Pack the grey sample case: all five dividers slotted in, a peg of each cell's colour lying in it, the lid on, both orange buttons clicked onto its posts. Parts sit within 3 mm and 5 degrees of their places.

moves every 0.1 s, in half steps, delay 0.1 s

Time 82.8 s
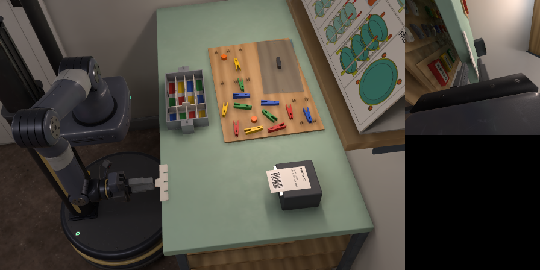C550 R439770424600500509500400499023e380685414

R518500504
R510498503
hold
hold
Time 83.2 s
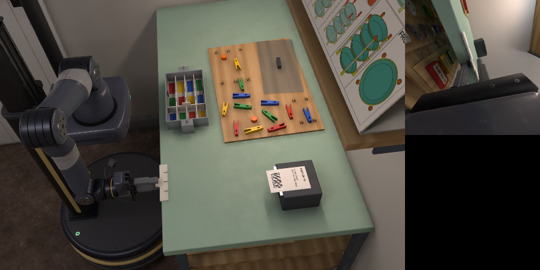C550 R442770425600500509500400499023e384685414

R501500502500500500477
hold
hold
hold
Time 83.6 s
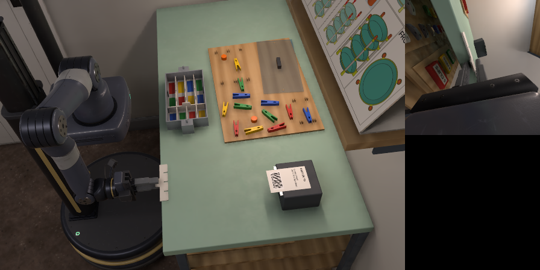C550 R442770425600500509500400499013e384685414

hold
hold
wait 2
R500486500
R500472500501500502500
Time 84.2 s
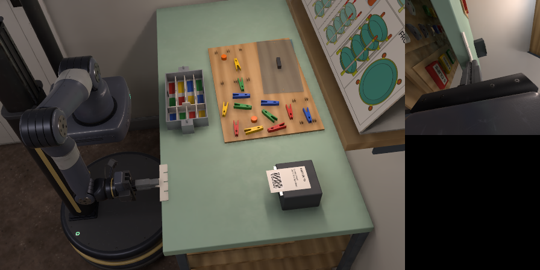C550 R442770425600500509500400499002e384685414

R499466503499498513500
R498464505497496527500
R495468508496494540500
R493478511494492547500
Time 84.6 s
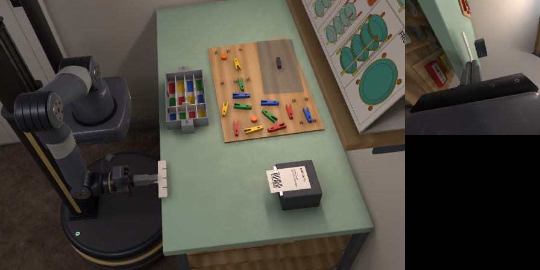C550 R442763425599511510511401500002e384672421

R493480511493492551500
R493480511493492551500
R491480510493492550500
R490480508491490550500
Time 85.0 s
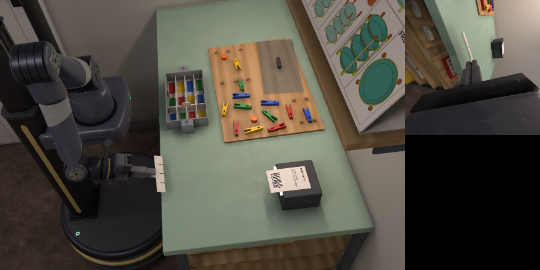C550 R440759427587546514546411506002e387650439

R490478508489490551500
R488476509489492551500
R488476507488492549500
R487476505488492549500
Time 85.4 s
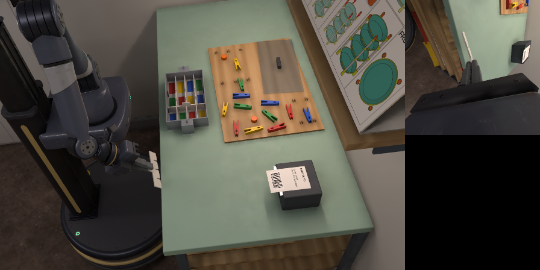C550 R438754429562577515575436516002e390636461

R486476507488492549500
R485474506486492550500
R485474506486492550500
R484474504486492548500
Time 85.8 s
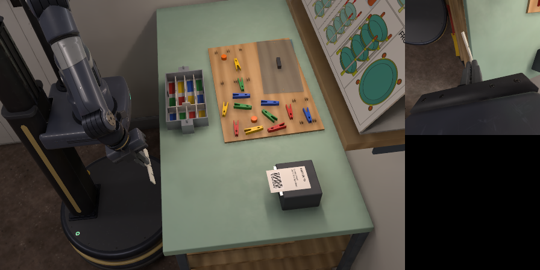C550 R435749430530595509591469527002e392631476

R486478503488494536500
R490484502492496524500
R496492500496498512500
hold
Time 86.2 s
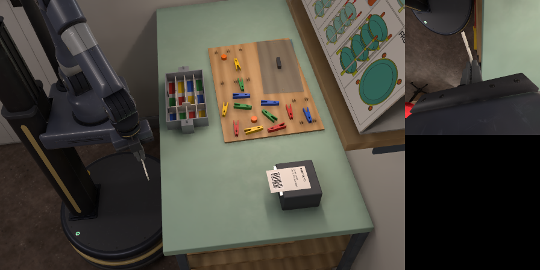C550 R432744430502600500594498533002e393629481

hold
hold
hold
R498502501
hold
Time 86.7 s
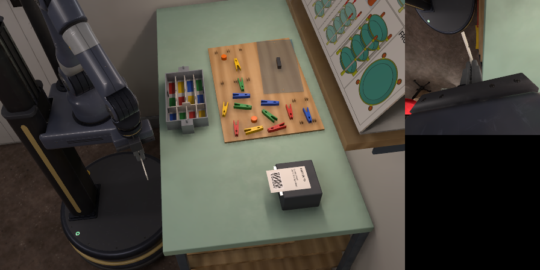C550 R432744430500600500594500533002e394630481

R501502502
hold
hold
hold
R502494512500496500500
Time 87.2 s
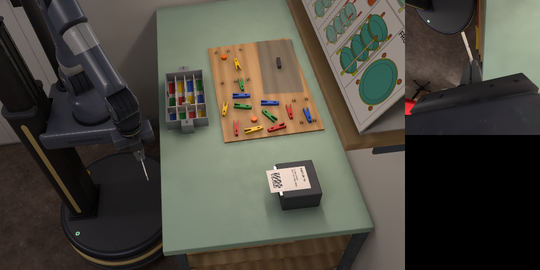C550 R432744430500600500594500533002e394630481

R507488525502490499500
R516488549503480501500
R524490572503470501500
R527492586502464499500
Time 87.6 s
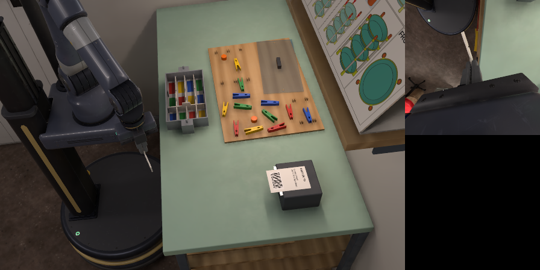C550 R434742438499600501590500543002e393629485

R529494590502464499500
R529496590503464501500
R529498591503462501500
R531498589504462500500
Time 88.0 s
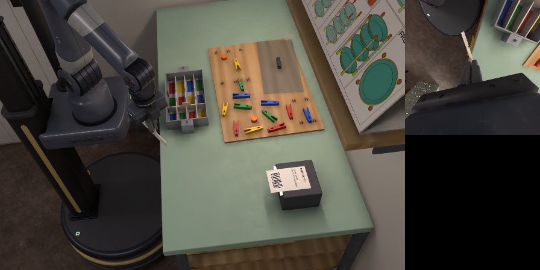C550 R441741457498600501575500566002e389627493

R529498591504462500500
R529498590503464501500
R529498590503464501500
R529498590503462501500
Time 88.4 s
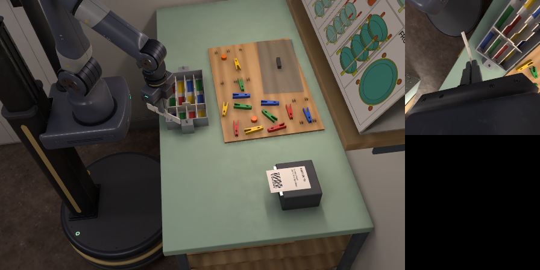C550 R447741477497600502553500585002e388627496

R531498589503462501500
R531498589503464501500
R529498591503462501500
R529502590503462503500
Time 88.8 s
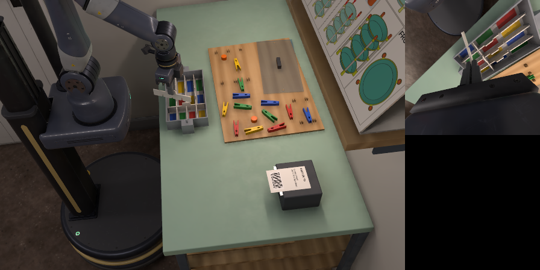C550 R453740496495600501528500596002e391627499

R531506589503462503500
R529518585503466501500
R525528574503470501500
R517532547500480500500
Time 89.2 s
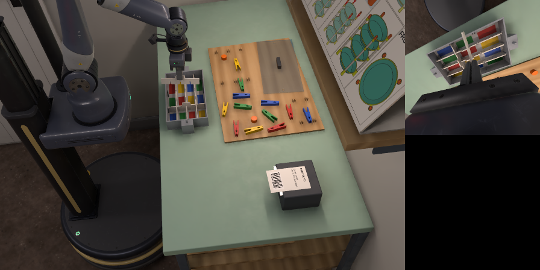C550 R460743515493600500501500600002e399629503

R508530523500490500500
R502518506
hold
hold
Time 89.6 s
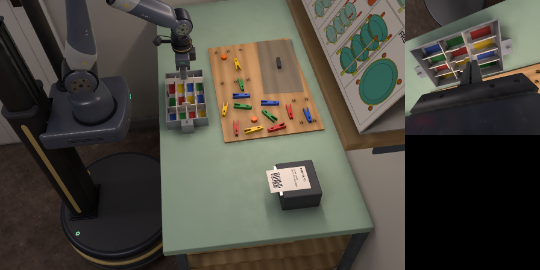C550 R461748520492600500494500600002e407631506

hold
hold
hold
R499498498
hold
R499498498
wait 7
R497502499
R497506499
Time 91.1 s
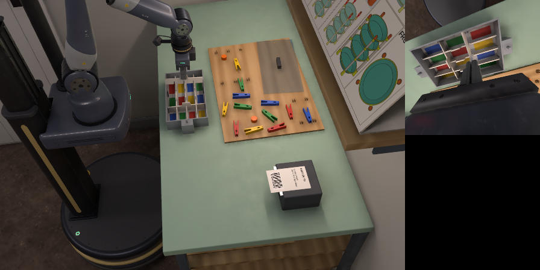C550 R461748519492600500494500600002e406631506

R498508501500498500500
R498510501
R498512501
R499510498
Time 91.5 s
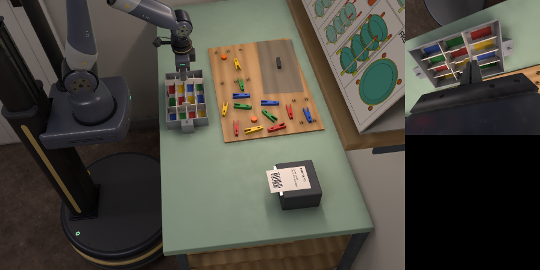C550 R461750520492600500493500600002e408631506

R499508498
R502506499
R504504500
R504500500
